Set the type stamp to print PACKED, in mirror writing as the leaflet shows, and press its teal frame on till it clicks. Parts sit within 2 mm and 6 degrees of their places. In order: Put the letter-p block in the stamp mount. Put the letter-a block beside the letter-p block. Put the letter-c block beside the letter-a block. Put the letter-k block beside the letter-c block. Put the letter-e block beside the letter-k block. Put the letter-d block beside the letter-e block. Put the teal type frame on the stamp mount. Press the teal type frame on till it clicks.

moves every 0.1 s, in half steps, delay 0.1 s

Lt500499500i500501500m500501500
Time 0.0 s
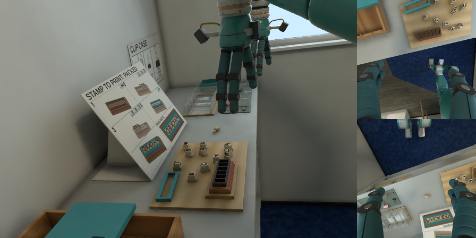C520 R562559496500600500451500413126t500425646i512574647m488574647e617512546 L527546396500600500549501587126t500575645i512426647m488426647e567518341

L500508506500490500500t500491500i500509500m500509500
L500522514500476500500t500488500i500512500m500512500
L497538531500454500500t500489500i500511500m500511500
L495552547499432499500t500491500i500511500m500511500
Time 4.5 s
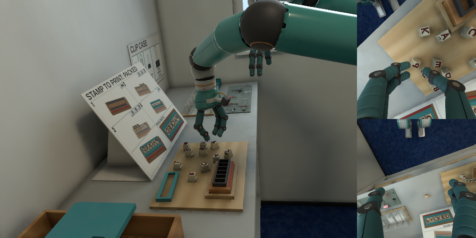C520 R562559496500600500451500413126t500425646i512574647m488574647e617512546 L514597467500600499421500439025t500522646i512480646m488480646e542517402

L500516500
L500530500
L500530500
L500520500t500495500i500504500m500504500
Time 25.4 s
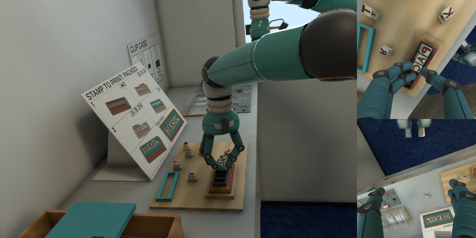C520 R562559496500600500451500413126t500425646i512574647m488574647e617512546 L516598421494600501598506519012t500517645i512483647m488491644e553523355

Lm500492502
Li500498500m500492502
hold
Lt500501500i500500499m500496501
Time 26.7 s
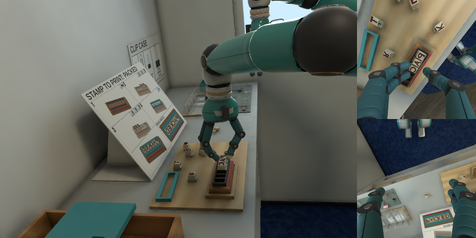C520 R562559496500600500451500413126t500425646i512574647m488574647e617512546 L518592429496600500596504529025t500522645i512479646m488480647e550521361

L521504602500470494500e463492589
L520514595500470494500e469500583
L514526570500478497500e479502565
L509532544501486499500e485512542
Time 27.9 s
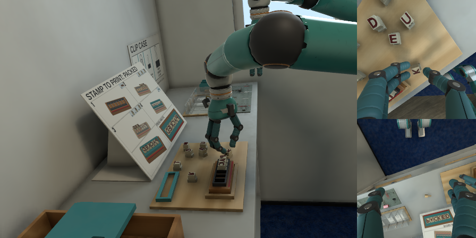C520 R562559496500600500451500413126t500425646i512574647m488574647e617512546 L522602452499600499586501552025t500522645i512479646m488480647e541523382

L500512500t500495500i500504500m500505500
hold
Lt500495500i500504500m500505500
Lt500495500i500504500m500505500
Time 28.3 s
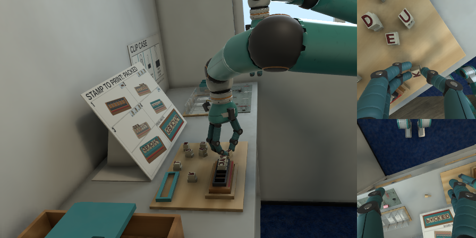C520 R562559496500600500451500413126t500425646i512574647m488574647e617512546 L522604452499600499585501552017t500517645i512483646m488484647e541524382

Li500504500
Lt500501500i500504500m500500499
Lt500497498i500501499m500504498
Lt500493497i500502499m500506498
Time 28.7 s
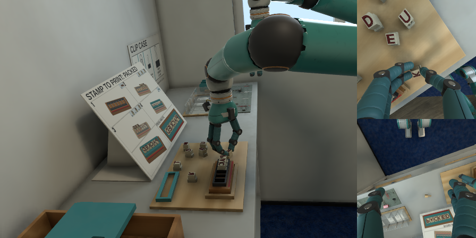C520 R562559496500600500451500413126t500425646i512574647m488574647e617512546 L522604452499600499585501552013t500516646i512487646m488485647e541524382

Lt500490496i500503498m500508497
L500494500
L500466500t500493498i500503499m500509497
L499440499500498500500t500494498m500510497
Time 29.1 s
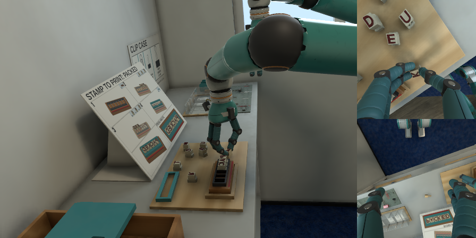C520 R562559496500600500451500413126t500425646i512574647m488574647e617512546 L522601452499600500585501552009t500513644i512490644m488484647e542523382

L497440491500486500500
L496456482501470501500
L493470467501450504500e515480469
L491480459503432506500e518482461
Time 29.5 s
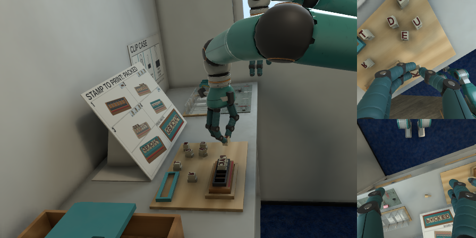C520 R562559496500600500451500413126t500425646i512574647m488574647e617512546 L521591449498600500576501565008t500513645i512491644m488484647e543520379

L489490455503424506500
L488498450501422504500
L488500453500424506500
L488500456498424507500
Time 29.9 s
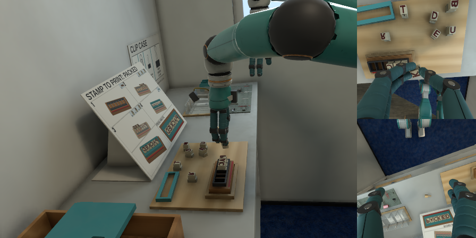C520 R562559496500600500451500413126t500425646i512574647m488574647e617512546 L518589437493600499522502597008t500513645i512491644m488484647e548517368

L488500456498424507500e513494476
L488500453497422506500e512494480
L488502453496422507500e509498483
L487502455494424506500m500511496e506500489
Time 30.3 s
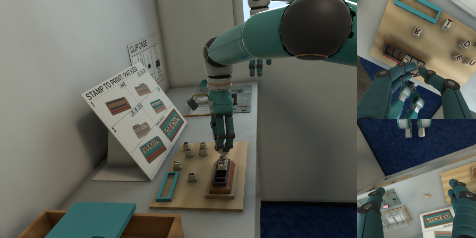C520 R562559496500600500451500413126t500425646i512574647m488574647e617512546 L516589428490599494472503596008t500513645i512491644m488484647e550517364

L487504457494426506500e504502490
L488504462496432504500e504502490
L492508469496450501500e501502496
L496512482496468501500e499502501
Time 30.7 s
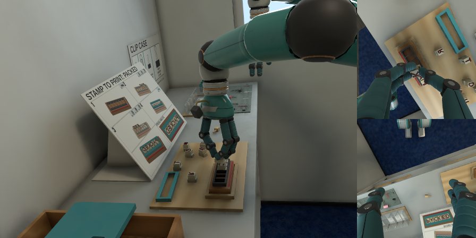C520 R562559496500600500451500413126t500425646i512574647m488574647e617512546 L513590419492599485425504567008t500513645i512491644m488485647e551517362

L497520491499484501500e497504503
L499524499
L500518500
hold
